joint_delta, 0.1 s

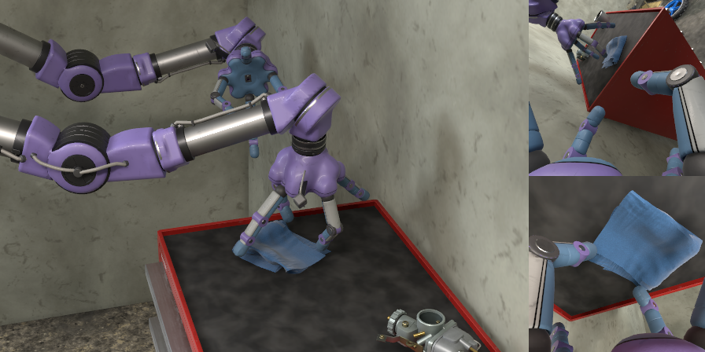R joints 64 4 43 62 -138 -68, 780 -277 52, 1 13 -99, -49 87 11, 80, tips 0 -50 179, 146 0 157, 0 50 179, -144 0 159. L joints 49 9 54 127 -127 52, 720 104 128, -5 -96 -28, -99 7 -7, 60, tips 0 40 179, 146 0 157, 0 -40 179, -146 0 158. Camera 533 -1660 905, 11 88 -47, 99 -12 0

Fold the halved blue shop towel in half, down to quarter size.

R481498537513461507507t500496500i500500500m500504500r498500498 L500500501500500500501t500500500i500500500m500500500r500500500
